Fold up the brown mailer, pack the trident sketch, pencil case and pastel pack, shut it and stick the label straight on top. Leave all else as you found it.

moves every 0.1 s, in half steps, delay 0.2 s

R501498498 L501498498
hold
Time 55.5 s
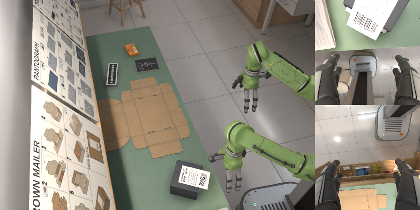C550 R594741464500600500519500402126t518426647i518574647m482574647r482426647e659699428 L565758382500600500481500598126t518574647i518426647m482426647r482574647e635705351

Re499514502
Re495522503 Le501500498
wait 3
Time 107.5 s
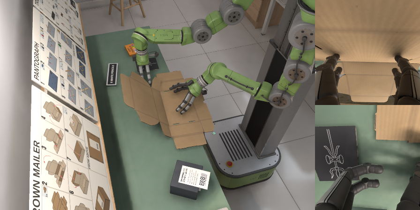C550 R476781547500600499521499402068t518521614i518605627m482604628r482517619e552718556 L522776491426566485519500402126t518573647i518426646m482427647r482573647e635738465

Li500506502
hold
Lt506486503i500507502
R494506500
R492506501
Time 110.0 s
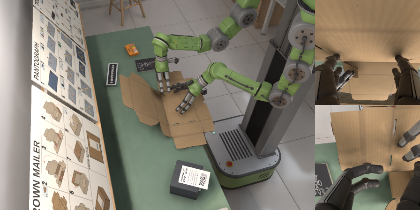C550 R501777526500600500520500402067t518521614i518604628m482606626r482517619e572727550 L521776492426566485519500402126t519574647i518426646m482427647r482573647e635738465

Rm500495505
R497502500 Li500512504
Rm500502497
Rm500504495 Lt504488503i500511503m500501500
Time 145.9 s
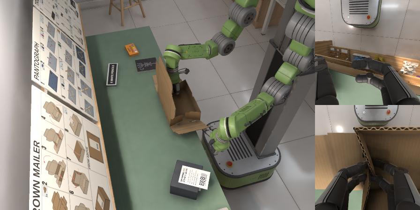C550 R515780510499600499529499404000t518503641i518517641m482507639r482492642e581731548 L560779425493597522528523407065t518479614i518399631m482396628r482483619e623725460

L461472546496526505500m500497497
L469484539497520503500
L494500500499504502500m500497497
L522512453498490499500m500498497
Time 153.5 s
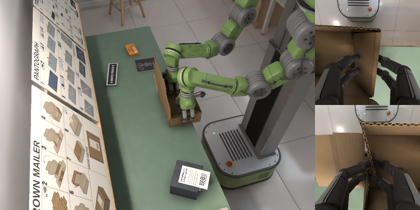C550 R515778512500600500529500404000t518504642i518519644m482506640r482491643e581731549 L529771461499600499526500404018t518519644i518486643m482485642r482518644e605724465

L501514498t500488496i500512496m500511496r500480493
L501520498t500488495i500514494m500514495r500480492
L503524497t500488495i500517492m500517493r500479491
L502526494t500487495i500518492m500518492r500478490
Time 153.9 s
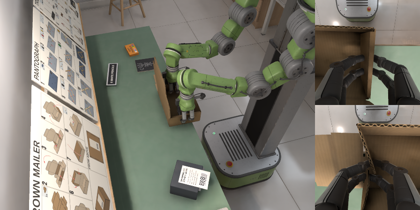C550 R515778512500600500529500404000t518504641i518519644m482506640r482490643e581731548 L529772460500600500525500403014t518516644i518486643m482486643r482515643e605724465

L502530491t500486495i500520492m500519492r500477490
L503532490t500486494i500521491m500521491r500476489
L505534485
L506534484t500484493i500523489m500523489r500474488
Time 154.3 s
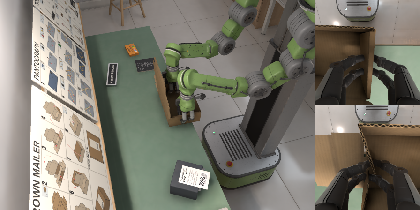C550 R516778512500600500529500404000t518504641i518519644m482506640r482490643e581731549 L529772460499600500525501403013t518515643i518486642m482486642r482515643e605724465

hold
Lt500484493i500526488m500526488r500473487
Lt500483492i500527487m500527487r500472486
hold
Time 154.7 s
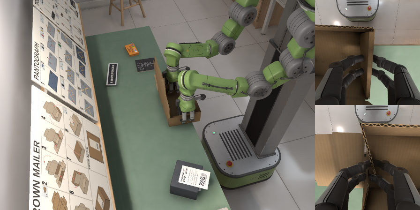C550 R516778512500600500528500404000t518504641i518519644m482506640r482490643e581731549 L529772460498600501524501403013t519514643i518485642m482485642r482513643e605724465

hold
hold
hold
L505532488
hold
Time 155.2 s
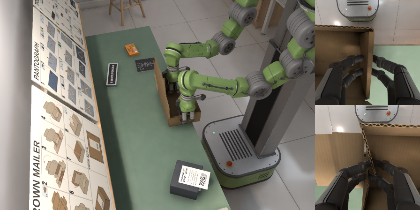C550 R516778512500600500528500404000t518504641i518519644m482506640r482490643e581731548 L529772460498600501524502403013t519514643i518485642m482485642r482513643e605724465

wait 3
L505530488
hold
hold
Lt500480490i500532483m500532483r500468482
L505528488t500479489i500533481m500533481r500467480
hold
L505526488
hold
hold
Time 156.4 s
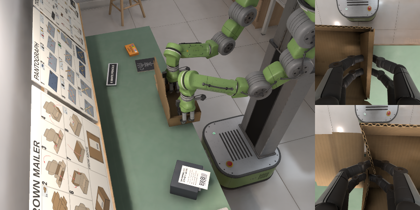C550 R516778512500600500529500404000t518504641i518519644m482506640r482490643e581731549 L529772459499600501524502403012t519513643i518485642m482485642r482513642e605724464

L498502496500500500500
hold
hold
Li500530483m500530483
Li500524487m500524487
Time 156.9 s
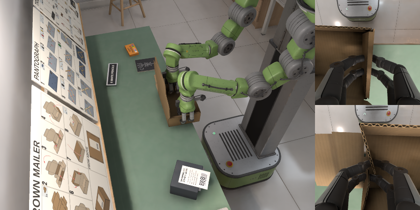C550 R515778511500600500529500404000t518504641i518519644m482506640r482490643e581731548 L529772459499600502524502403002t519510642i518492640m482491640r482509642e605724464

hold
L502498501
hold
hold
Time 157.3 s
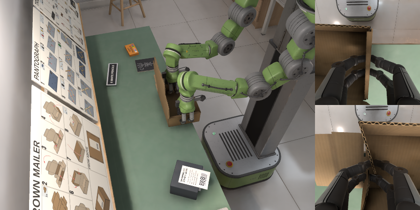C550 R515778511500600500529500404000t518505641i518519644m482506640r482490643e581731548 L529772458499600501525501403003t519510642i518491641m482491641r482509642e605724464

hold
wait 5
Lt500491496i500514494m500514494r500484492
Lt500499500i500501500m500501500r500499500
Lt500501500i500499500m500499500r500501500
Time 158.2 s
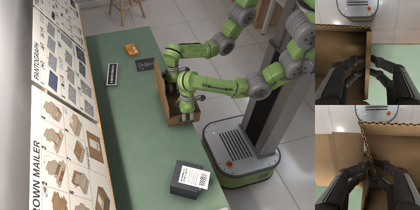C550 R515778511500600500529500404000t518505641i518520644m482506640r482490643e581731549 L529772459499600501525502403003t519510642i518491641m482490641r482510642e605724464

Lt500501500i500499500m500499500
Lt500501499i500498499m500498499r500501499
Lt500501500i500498500m500498500
Lt500501499r500501500
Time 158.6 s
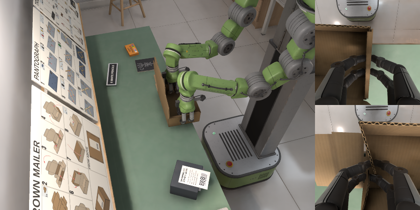C550 R515778511500600500528500404000t518505641i518520644m482506640r482490643e581731549 L529772459499600501524502403009t519513643i518489642m482488642r482513642e605724464

hold
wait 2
L503506500
L506522500498500499500
L506526502497500497500t500499500
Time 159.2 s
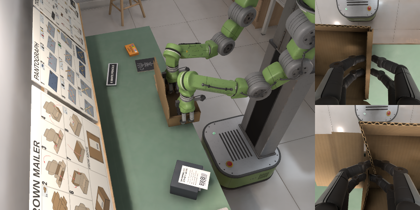C550 R515778511500600500528500404000t518505641i518520644m482506640r482490643e581731549 L529773459499600501524502403011t519514642i518488642m482487642r482514642e605724464

L503518505t500503502i500495502m500496502r500504502
L500508506t500506504i500492504m500493504r500507503
L500506506i500493503m500494503
L500504506t500505502i500495502m500495502r500505502
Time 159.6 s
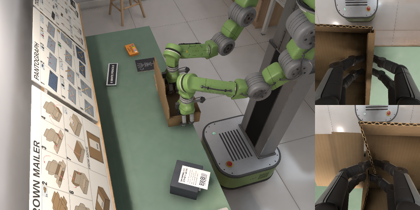C550 R515778511500600500528500404000t518505641i518520644m482506640r482490643e581731549 L529776459500600500524500403018t519517644i518483644m482483644r482517644e606725465

Li500496501m500496501r500504501
Lt500503501i500497501r500503501
L503498500m500497501
hold
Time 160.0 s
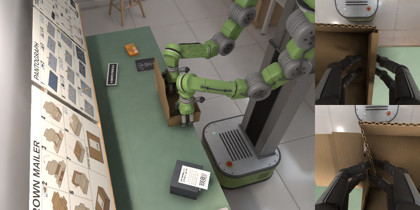C550 R515778511500600500528500404000t518505641i518520644m482506640r482490643e581731549 L529777460500600500524500403030t519523646i518477646m482477646r482523646e606725465

Lt500496500i500504500m500504500r500496500
L501500498m500504500
L503500497t500495500i500504500m500504500r500496500
Lt500496500i500504500m500504500r500496500
L503498497t500496500i500504500m500504500r500496500
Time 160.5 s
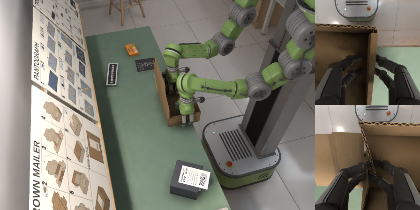C550 R515778511500600500528500404000t518505641i518520644m482506640r482490643e581731549 L529777459500600500524500403021t519518646i518481646m482481646r482519646e606725465

Lt500496500i500504500m500504500r500496500
Lt500496500i500504500m500504500r500496500
Lt500495500i500504500m500504500r500496500
Lt500501500i500504500m500504500r500496500
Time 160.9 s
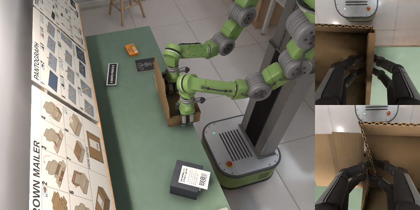C550 R515778511500600500528500404000t518505641i518520644m482506640r482490643e581731549 L529777459500600500524500403013t519514647i518485646m482485646r482515646e606725465

Li500504500m500504500r500496500
Li500504500m500504500r500501500
L503498500i500504500m500505500r500501500
L503496497t500495498i500506497m500506497r500492497
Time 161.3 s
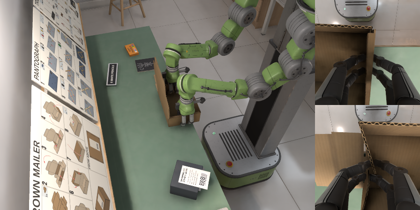C550 R515778511500600500529500404000t518505641i518520644m482506640r482490643e581731549 L530777459500600500524500403010t519515647i518490646m482489647r482513647e606725465

L502494494t500484493i500520489m500520489r500476489
L502494494t500476487i500532479m500532479r500465479
L504496495t500475486i500535476m500536475r500463476
hold
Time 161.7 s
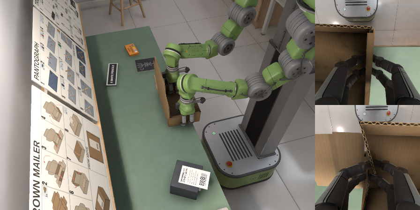C550 R515778511500600500528500404000t518505641i518520644m482506640r482490643e581731549 L530776458500600500524500403004t519511645i518492645m482491646r482510646e606725465

Lt500477487
hold
Lt500480489i500531480m500532480r500468480
Lt500485493i500524486m500525486r500475486
L501500498t500489495i500520490m500520490r500480490
L501502498t500491496i500516492m500516492r500483492
L503502497t500493497i500513494m500514494r500486494
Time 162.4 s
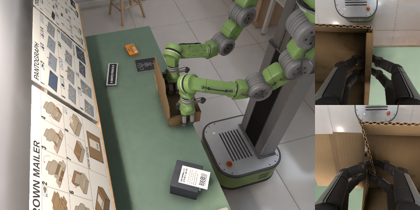C550 R515778511500600500528500404000t518505641i518520644m482506640r482490643e581731549 L530776458500600500524500403004t519511645i518492645m482491646r482510646e606725465

L501502498t500494498i500511495m500512495r500488495
L501500498t500495499i500510496m500511496r500489496
Lt500496498i500509496m500510496r500490496
Lt500496498m500509496r500491496
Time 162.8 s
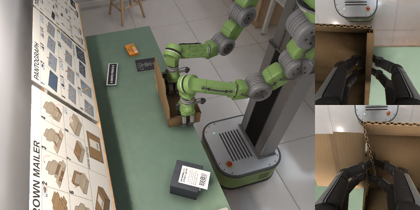C550 R515778511500600500528500404000t518505641i518520644m482506640r482491643e581731549 L530777458500600500524500403005t519512646i518491646m482490646r482511646e606725465

Lt500495497i500512494m500512494r500489495
Lt500489495i500519490m500519490r500482491
Lt500487494i500521489m500522488r500479489
L503502500
L503504500i500521489
L503504500r500479490
L501504498
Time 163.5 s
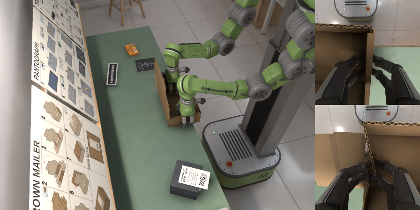C550 R515778511500600500528500404000t518505641i518520644m482506640r482491643e581731549 L530777458500600500524500403004t519511645i518492645m482491645r482510646e606725465

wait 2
L501502498t500491497i500515493m500516493r500483493
L501498498t500494498i500512495m500512495r500487495
L501494498t500496498i500509496m500510496r500490496
L501492498t500497499i500508497m500508497r500491497
L501490498t500497499i500507497m500507497r500492497
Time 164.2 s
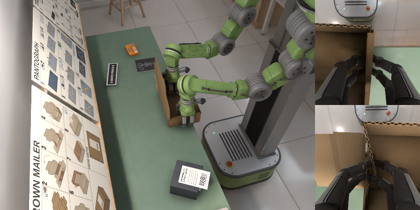C550 R515778511500600500528500404000t518505641i518520644m482506640r482491643e581731549 L530777458500600500524500403005t519512646i518491646m482490646r482511646e606725464

L503490500t500498499i500506497m500506497r500493497
Li500505498m500506498r500494498
L501496498m500506498
Lt500499500i500505498m500505498r500495498
